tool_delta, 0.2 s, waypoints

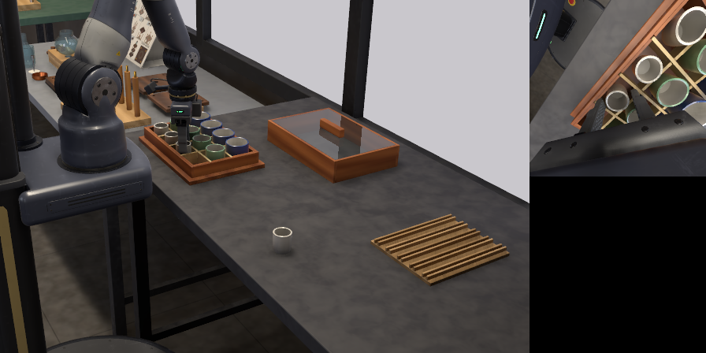R -185 731 1673, 0 100 0, 1 0 100, 49. Base. Camera 790, 1 44 90, 100 -3 0

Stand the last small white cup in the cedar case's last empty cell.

R455428471500500501500 B500500500
